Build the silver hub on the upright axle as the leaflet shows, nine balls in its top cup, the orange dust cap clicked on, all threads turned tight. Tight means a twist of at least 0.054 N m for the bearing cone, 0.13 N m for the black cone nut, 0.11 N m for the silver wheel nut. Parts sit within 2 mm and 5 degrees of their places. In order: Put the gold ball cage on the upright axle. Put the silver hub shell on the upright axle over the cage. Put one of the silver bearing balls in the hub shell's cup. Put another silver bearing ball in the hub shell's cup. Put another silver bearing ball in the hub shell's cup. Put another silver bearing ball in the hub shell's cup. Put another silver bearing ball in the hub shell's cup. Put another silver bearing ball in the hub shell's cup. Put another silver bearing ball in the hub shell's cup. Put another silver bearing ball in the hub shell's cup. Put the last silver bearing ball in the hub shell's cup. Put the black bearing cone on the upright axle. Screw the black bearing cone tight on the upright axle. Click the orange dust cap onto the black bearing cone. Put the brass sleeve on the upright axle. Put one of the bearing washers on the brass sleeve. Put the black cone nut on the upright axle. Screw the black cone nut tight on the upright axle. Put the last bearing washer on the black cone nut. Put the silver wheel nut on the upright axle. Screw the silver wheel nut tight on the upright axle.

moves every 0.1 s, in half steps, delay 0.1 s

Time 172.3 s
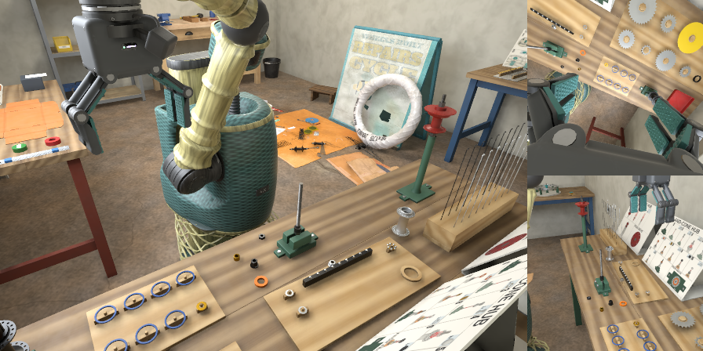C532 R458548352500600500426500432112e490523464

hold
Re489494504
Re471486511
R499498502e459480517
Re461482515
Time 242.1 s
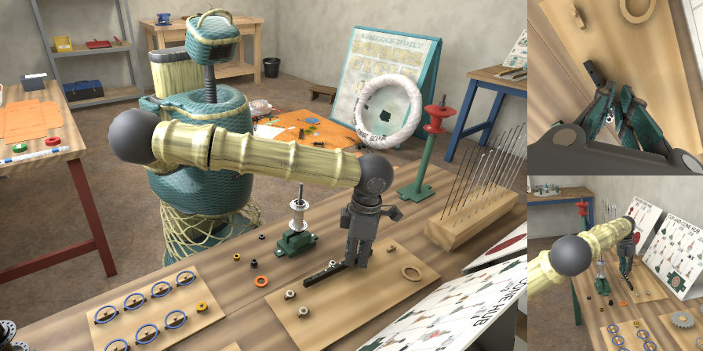C532 R557647391501600500478500402007e437572403

R502500501500500500497
hold
hold
hold
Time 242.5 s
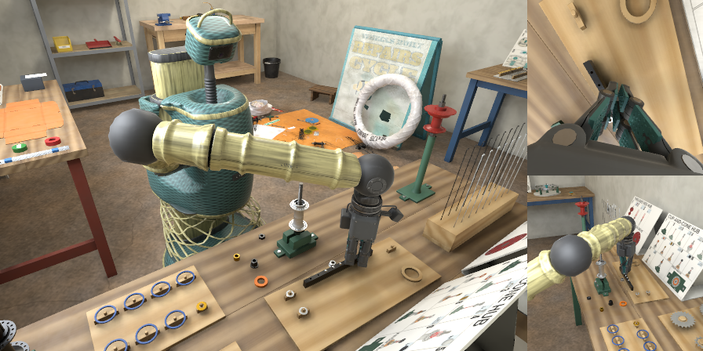C532 R557647391501600500478500402005e437572403

hold
R496476502500504500500
R490452503500514500500
R475436506500544500500e472464519
R459436506500576500500e460454525
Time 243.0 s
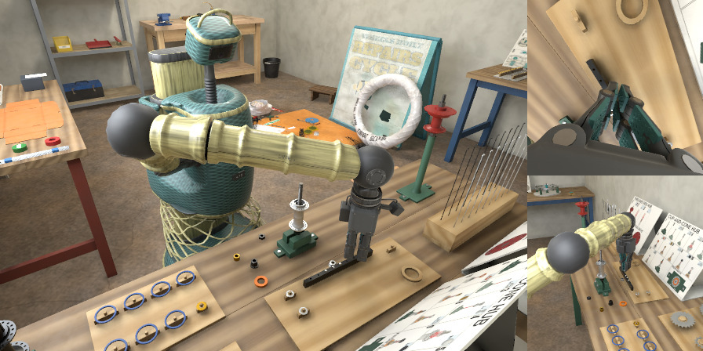C532 R555641392501600500470500404005e436570405

R448438505500590500500e451446533
R445438508501592498500e451444538
R444442510503594500500e449446539
R440448509502592501500e448446541
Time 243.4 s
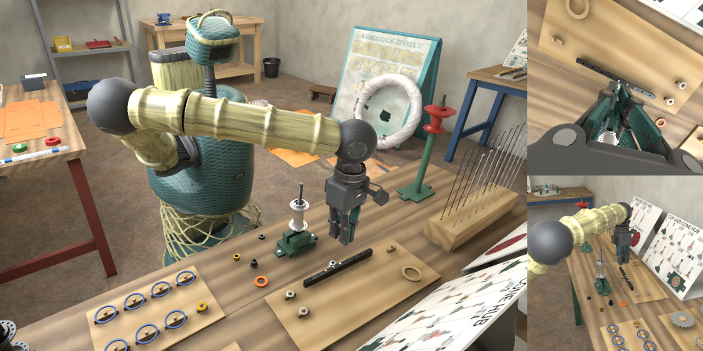C532 R544628393501600499418501443005e426559411

R434458510502592501500e446448544
R431462510502592501500e442452546
R429468510502592501500e440454547
R431472510502586501500e445458548
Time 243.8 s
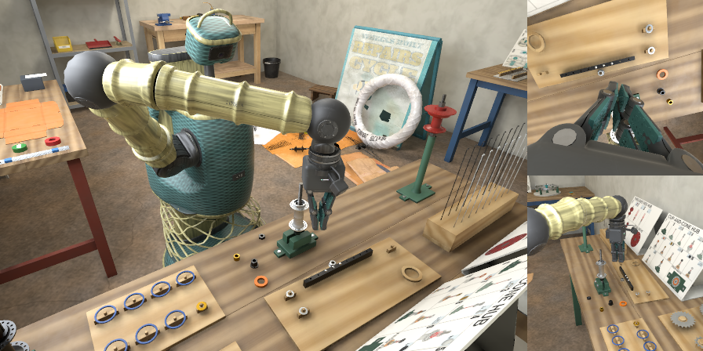C532 R530619395500600500400500508005e414548420

R447480509500564500500e458468538
R464486505500544500500e473480528
R483494502502522501500
hold
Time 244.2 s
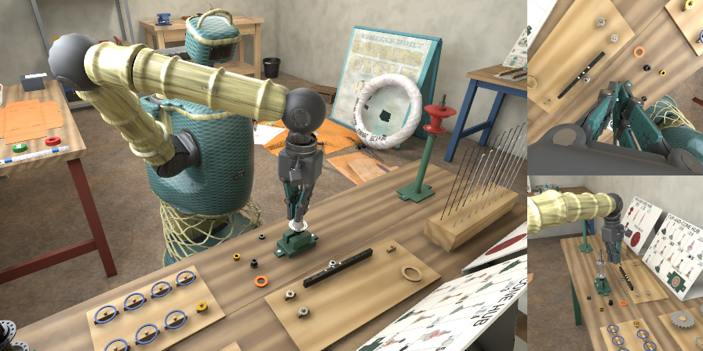C532 R520615396500600499413501549005e405541428

hold
hold
hold
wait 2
R502504514500498500500
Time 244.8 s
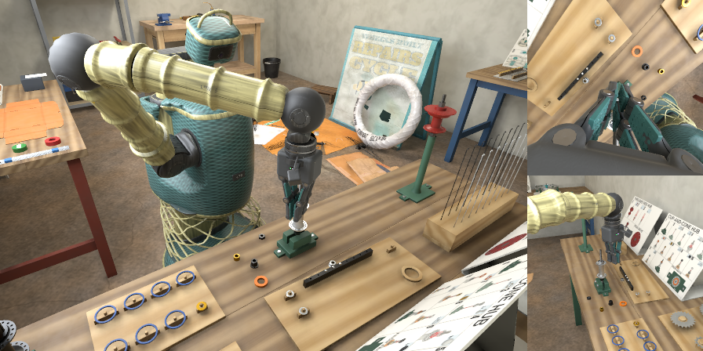C532 R520615396500600500413500550005e404541429

R502508527500494500500
R500508536499492502500
R499508537500492500500
R499506530500494500500
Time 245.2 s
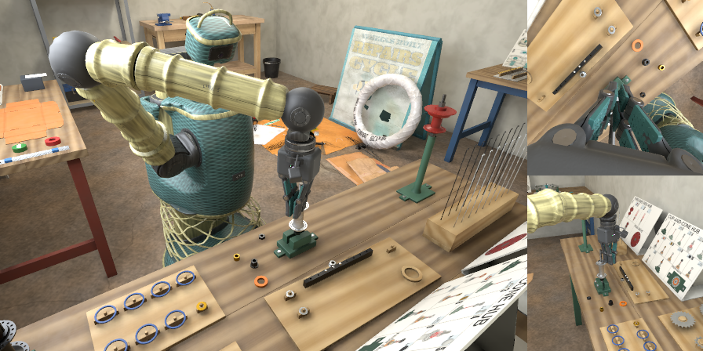C532 R520617402499600499411500546005e404540430

R500504520500496500500
hold
hold
hold
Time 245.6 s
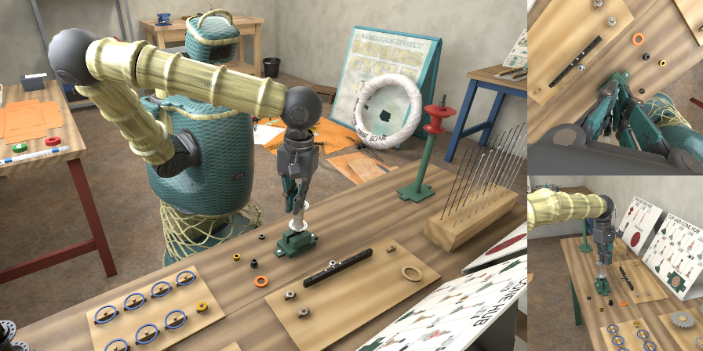C532 R520617405500600499410500544005e403539431

hold
hold
R502498501500500500507
hold
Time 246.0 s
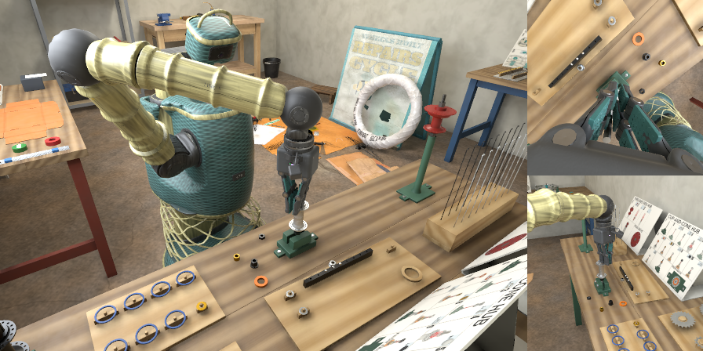C532 R520617405500600500410500544005e403539431

hold
hold
R500500500
R496498489e495508491
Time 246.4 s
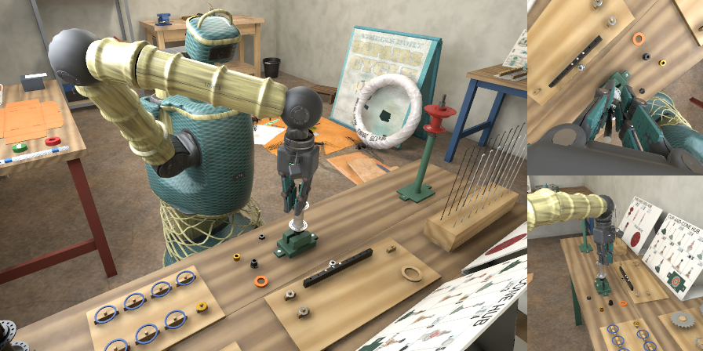C532 R520617405500600500410500544013e403539431

R492492471
R509492449500506500500
R536496434500512500500e545508484
R548522436500516500500e558514477
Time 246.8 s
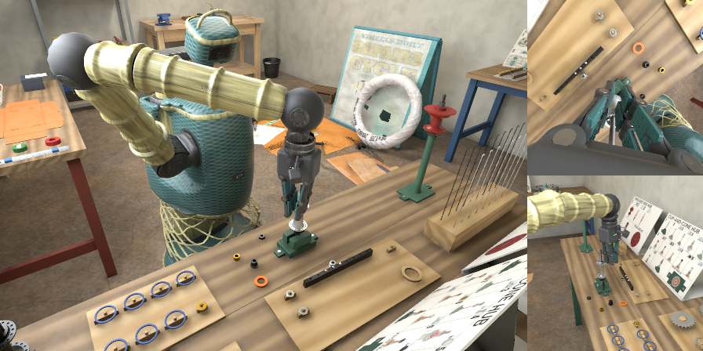C532 R521616398500600500412500547013e404540429

R543552445500516500500e556518477
R534572456498516499500e548520477
R530582465498516499500e543522478
R525584471498516499500e540522478
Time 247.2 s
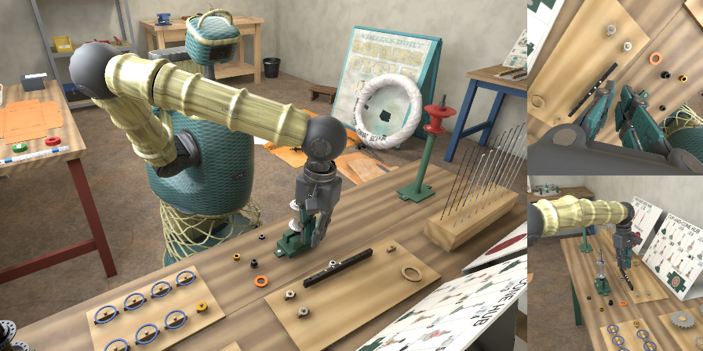C532 R529627386500600500418500557013e416544424

R522580472498514499500e537524478
R517564478498512499500e531518483
R513542487500508500500e521514489
R508520493
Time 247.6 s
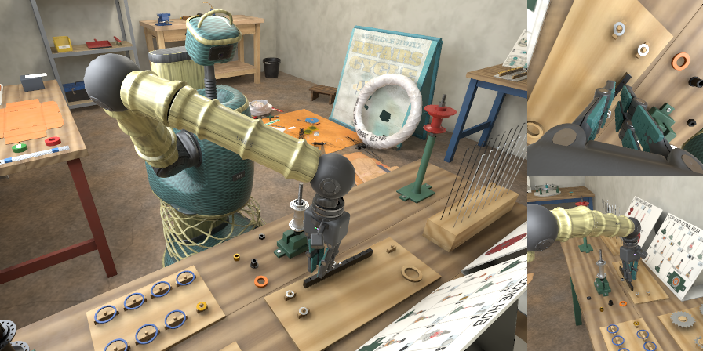C532 R534643381499600500424500565013e424549420

hold
hold
hold
hold
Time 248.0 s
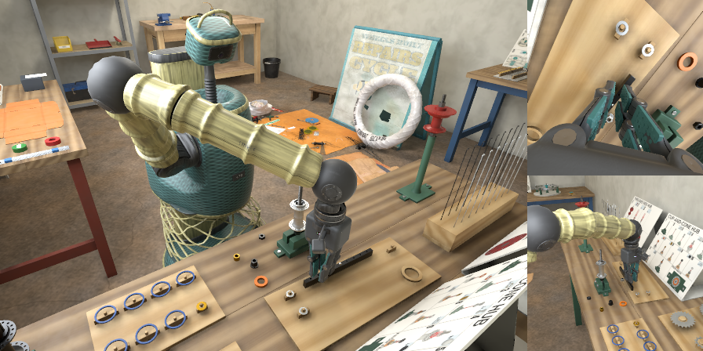C532 R534644380499600500424500565013e426550419

R500510500
R500518500
R500516500
R502506501
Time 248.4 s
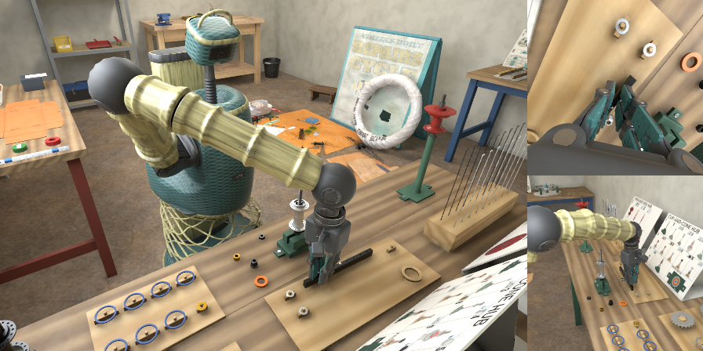C532 R534647380499600500424499565013e426550419

R502502501
R502502501498500499494
hold
R500502500500500500500
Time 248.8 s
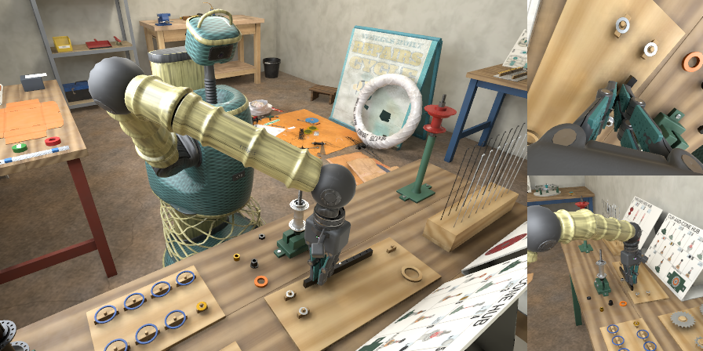C532 R534647380500600499424500565006e426550419

hold
hold
R500500500500500500497
hold
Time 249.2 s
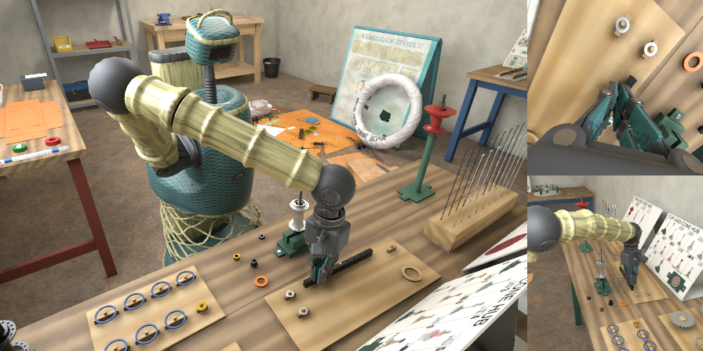C532 R534647380500600500424500565006e426550419

hold
R496476505500502500500
R490448510500506500500e481480515
R473426528498516499500e461466530
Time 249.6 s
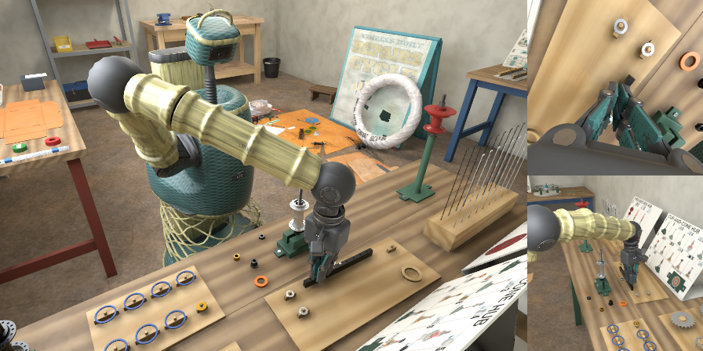C532 R534644381500600500425500566005e426550419

R454422543500528500500e447454545
R443420554500534500500e439450556
R440420557502534501500e436450559
R436430559502534501500e435454561
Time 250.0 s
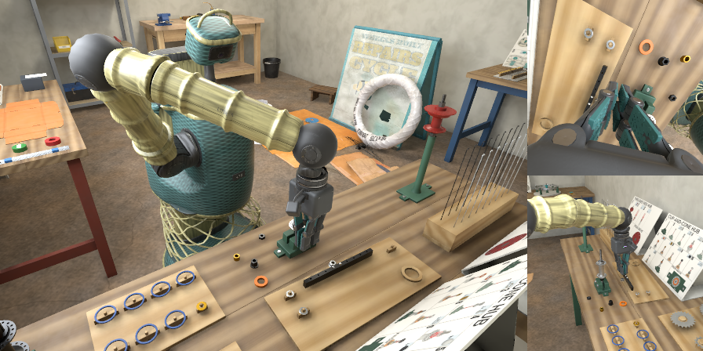C532 R524627390500600499440501580005e415541428

R437438558502532501500e436460559
R449456546502524501500e450472547
R467474533502516501500e468484531
R485490516
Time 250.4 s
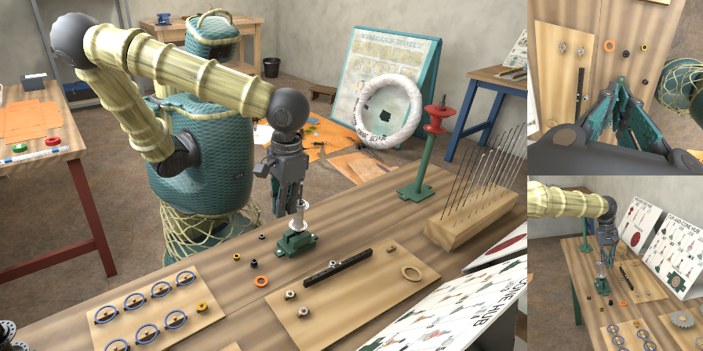C532 R513616400501600499456501590005e402532440

hold
R500500500
R500500500
hold
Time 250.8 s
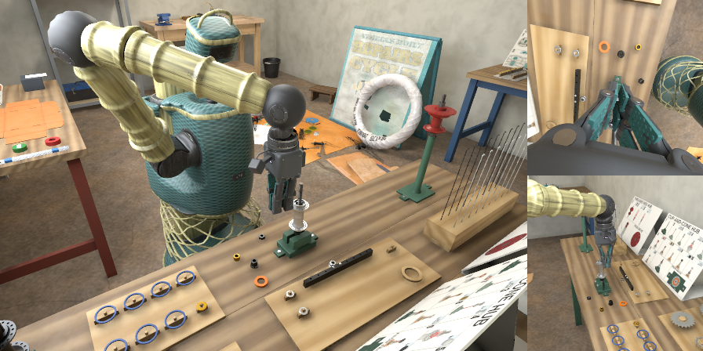C532 R511615402500600500459500591005e400532442

R500500500500502500500
hold
hold
R502498501
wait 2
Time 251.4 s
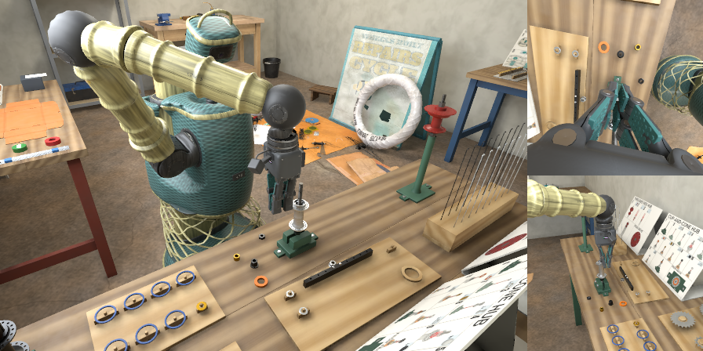C532 R511615402500600500460500592005e400531442

hold
R506504512500506500500
R513506525500510500500
R520508533499512502500
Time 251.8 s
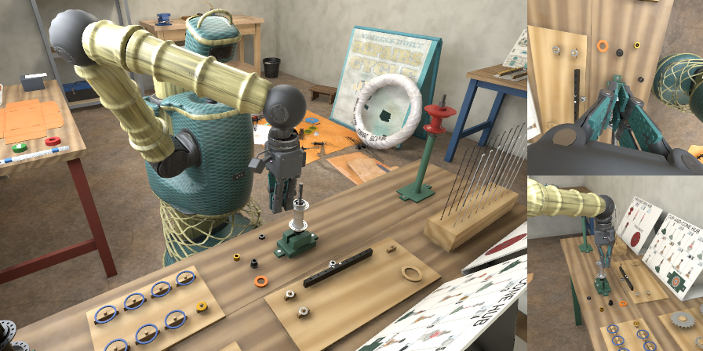C532 R512616403500600500462500593005e400531443

R520508533500512500500e521488516
R518508526500510500500e514494508
R512504514500508500500e511496506
R507502508e508496503
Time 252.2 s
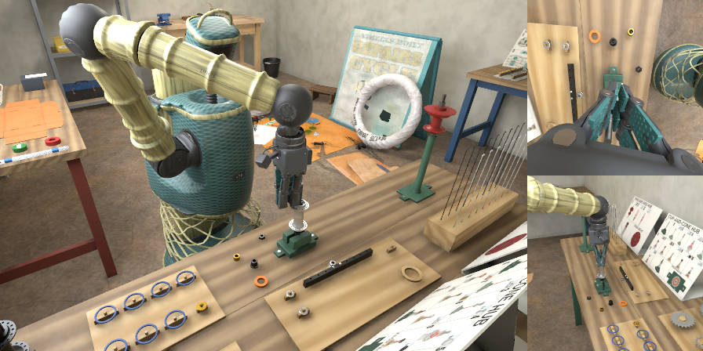C532 R516617409499600499470500595005e404528447

Re502498501
hold
hold
hold
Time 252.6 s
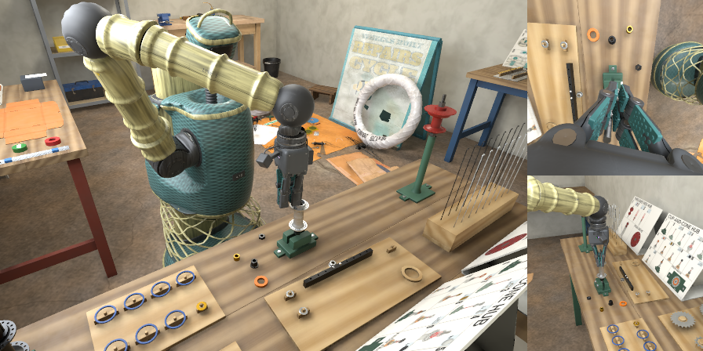C532 R516617410499600500471500596005e405528447

hold
R502500501500500500507
hold
hold
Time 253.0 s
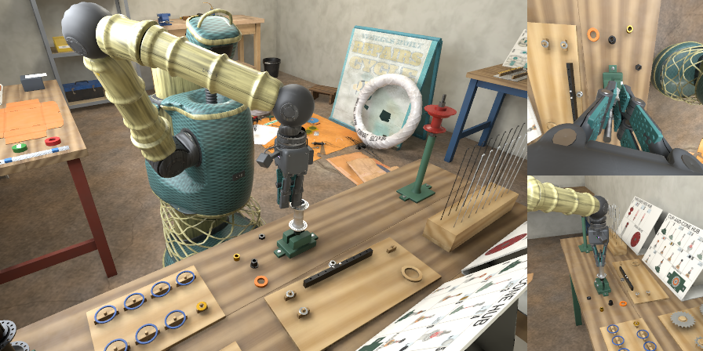C532 R516617410499600500471500596012e405528447

hold
R498500499
R483496492
R468494480500498500500
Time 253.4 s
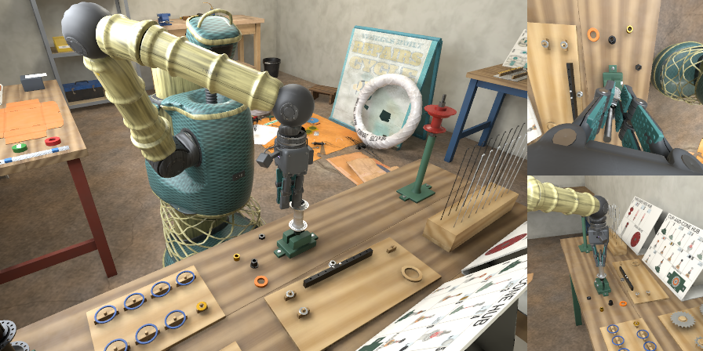C532 R516617410499600500471500596013e405528447

R460494454500488500500e462520473
R470502428500476500500e470534454
R501524427500470500500e503536444
R536544444499470502500e539534444
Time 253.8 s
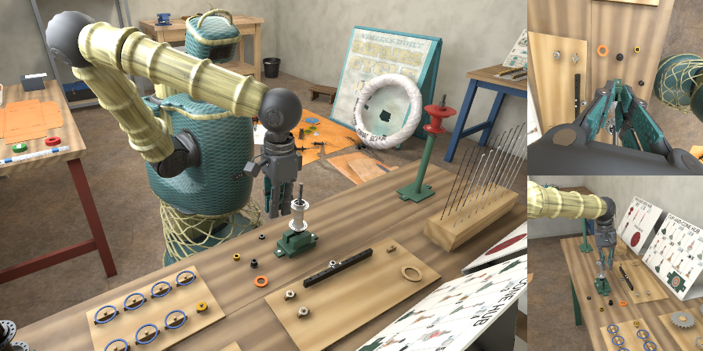C532 R509616401500600500462500593013e399532442

R564556461499470502500
R570562469500472500500
R572562473498474499500e573532455
R575560475498474499500e572536457
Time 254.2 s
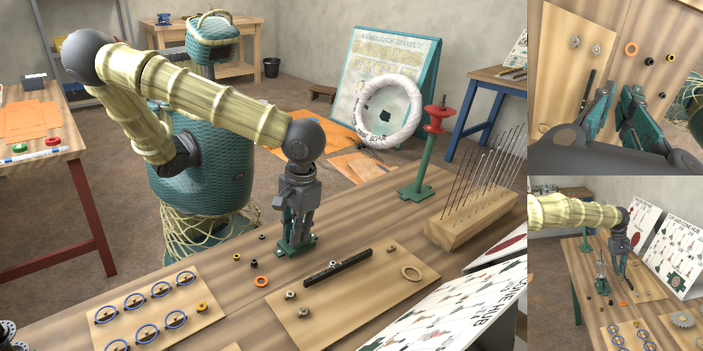C532 R521629390499600501441499581013e410539431

R574560474498472499500e572538460
R568558474498474499500e565538465
R554544483498482499500e551530474
R533528490498488499500
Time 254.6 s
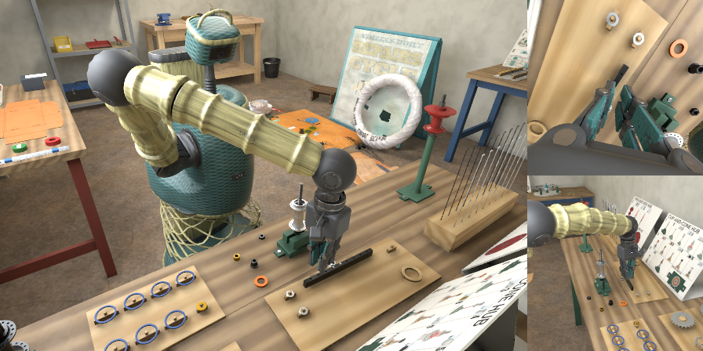C532 R536642384499600500427499568013e425547422

R518512496
hold
hold
hold
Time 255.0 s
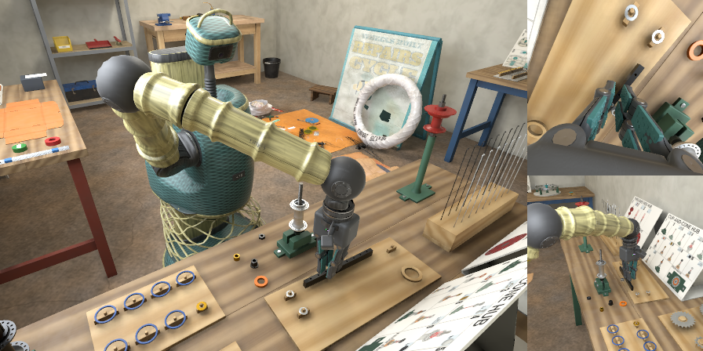C532 R539645383499600500424500565013e430550420

hold
R500508500
R502516501
R502516501
R502508501
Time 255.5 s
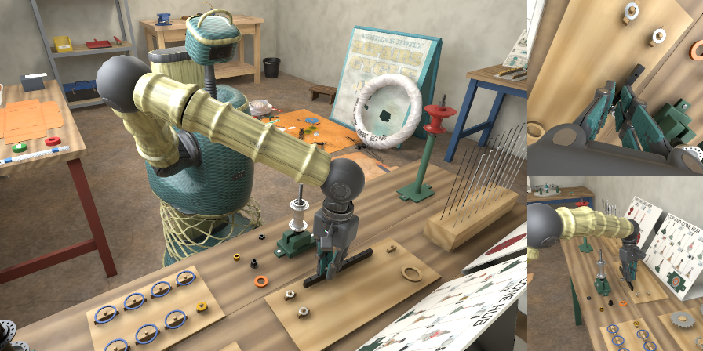C532 R539646383500600499424500566013e430550420

R500502500
R500502500500500500494
hold
hold
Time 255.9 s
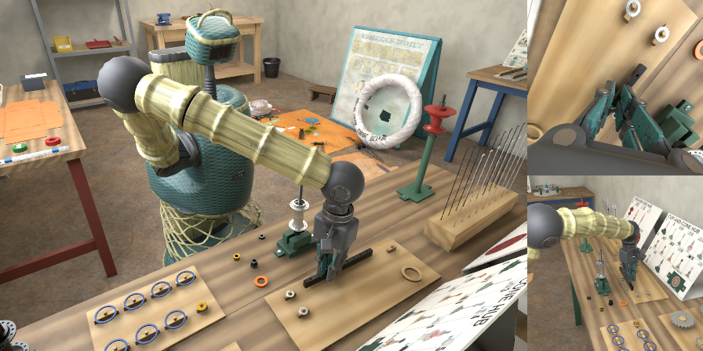C532 R539647383500600499424500565013e431550419

hold
hold
R500500500500500500497
hold
hold
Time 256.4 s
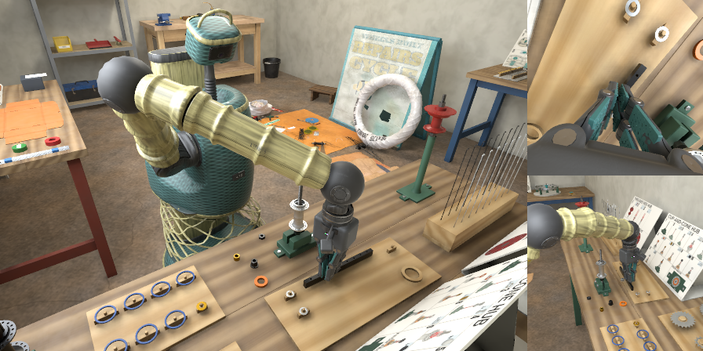C532 R539647383500600500424500565005e431550419

R499482502
R496460505500496500500
R482436516500482500500e465486509
R469424527500466500500e445486508
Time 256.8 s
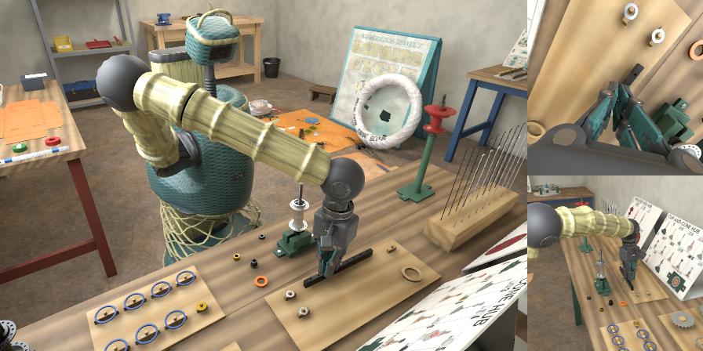C532 R539644383500600500424500565005e430549420

R460420532500458500500e437486509
R459420536499458502500e437488509
R461424538499460502500
R464432533499462502500
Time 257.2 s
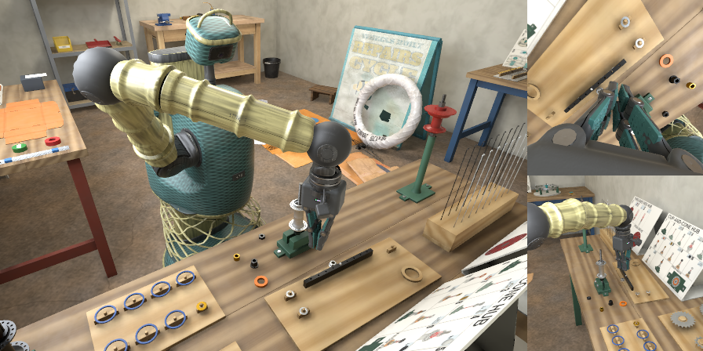C532 R531627390500600499409500541005e417546422

R472448523502470501500
R482468516502480501500
R492486507
hold
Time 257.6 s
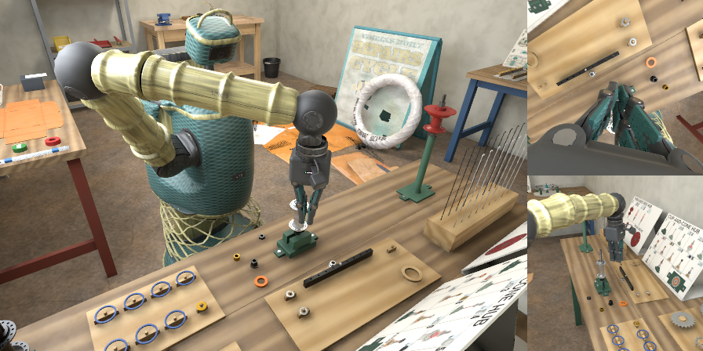C532 R525615395501600499402501520005e408544424

hold
hold
hold
hold
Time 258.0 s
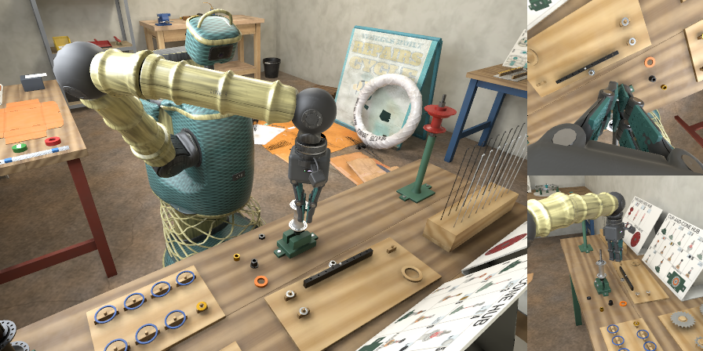C532 R525615395500600500402500520005e408544425

hold
R522498507500462500500e513518480
R543498513499424502500e530530465
R548502520499412502500e534532466
R543500529500410500500e532528472
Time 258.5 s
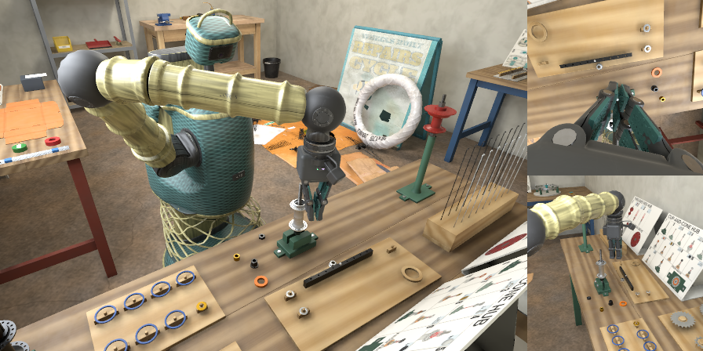C532 R531615397500600499401500484005e411547421

R537500537500410500500e525528474
R529502541499410502500e518526476
R518502545500410500500e510526477
R508500549500410500500e502524478
